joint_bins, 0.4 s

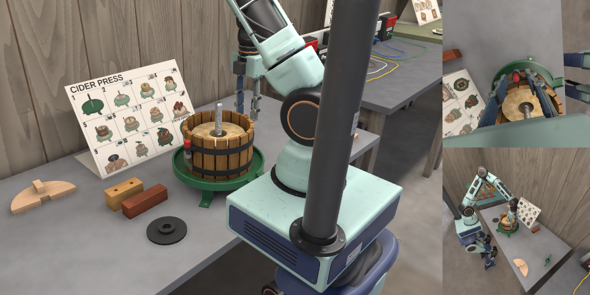R joints -13 39 -59 111 42 54 23, 409 -239 192, -1 0 -100, -100 0 1, 46. Torso joints 355. Base. Camera -304 575 671, 62 -61 -49, -70 -71 1

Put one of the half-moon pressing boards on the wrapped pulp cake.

157 135 116 109 130 148 157 86 128 128 128 128
